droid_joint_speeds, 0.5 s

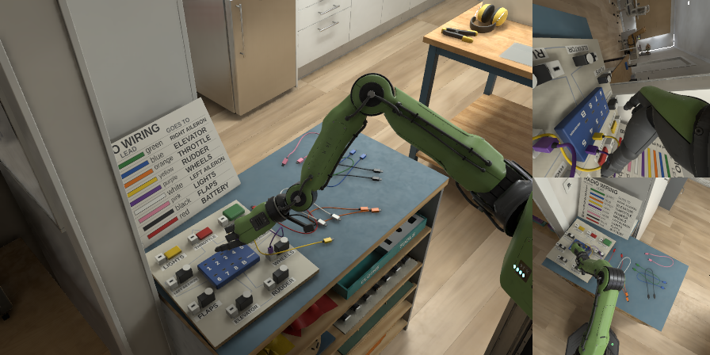R joints -45 131 103 -31 86, 590 -468 986, 34 -61 -72, 91 41 8, 72, tips 15 -12 123, 15 105 124, 6 43 74, -10 40 66. Torso joints 663. Base. Camera 801 380 1941, -25 -71 -66, -93 37 -4

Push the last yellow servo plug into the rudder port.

[0.00, 0.00, 0.00, 0.00, 0.00, 0.25, 0.000, 0.000, 0.000, 0.000, 0.000, 0.000, 0.000, 0.000, 0.000, 0.000, 0.000, 0.000, 0.000, 0.000, 0.000, -0.268]
